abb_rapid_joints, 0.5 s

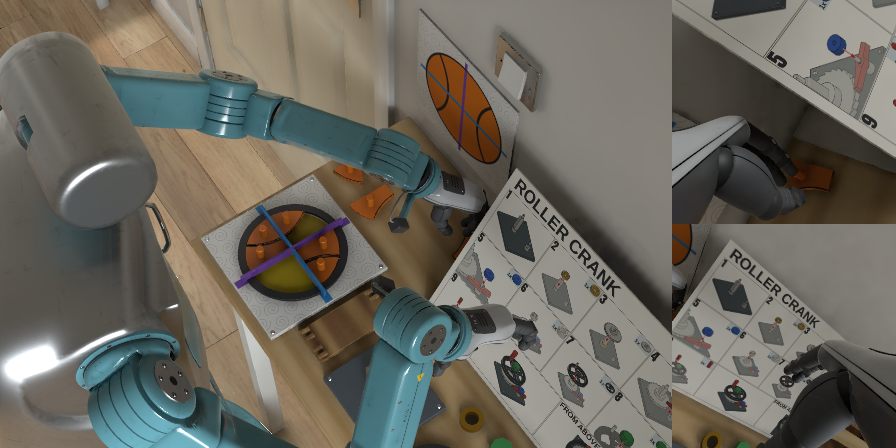R joints 41 28 -9 126 30 -115 26, 476 -263 234, 0 0 -100, 100 0 0, 96, tips 15 -12 123, 21 106 124, 4 106 125. L joints 57 8 -59 75 24 -70 39, 583 11 58, -1 1 -100, -96 27 1, 14, tips 16 -33 124, 21 -62 126, 4 -62 125. Torso joints 331. Camera 130 -782 1576, 16 49 -86, 93 -37 -4
T_ROB_R: MoveAbsJ [41.1,28.1,-9.3,125.9,30.4,-115.2,25.6], vmax, fine, tool0;
T_ROB_R: g_MoveTo 96.0;
T_ROB_R: Set_thumb [15.0,-12.0,123.1];
T_ROB_R: Set_index [21.2,105.6,124.3];
T_ROB_R: Set_middle [4.0,106.3,125.3];
T_ROB_L: MoveAbsJ [57.0,8.2,-58.6,75.4,23.6,-70.2,38.8], vmax, fine, tool0;
T_ROB_L: g_MoveTo 14.2;
T_ROB_L: Set_thumb [15.5,-32.6,124.5];
T_ROB_L: Set_index [21.5,-61.9,125.7];
T_ROB_L: Set_middle [3.7,-61.6,125.4];
Set_torso [331.1];

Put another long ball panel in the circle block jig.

T_ROB_R: MoveAbsJ [41.0,28.1,-9.2,125.9,30.4,-115.2,25.6], vmax, fine, tool0;
T_ROB_L: MoveAbsJ [59.2,2.8,-58.2,63.0,22.2,-64.5,38.3], vmax, fine, tool0;
T_ROB_L: g_MoveTo 14.8;
T_ROB_L: Set_thumb [15.6,-32.3,124.5];
T_ROB_L: Set_index [21.4,-61.1,125.7];
T_ROB_L: Set_middle [3.7,-62.4,125.5];
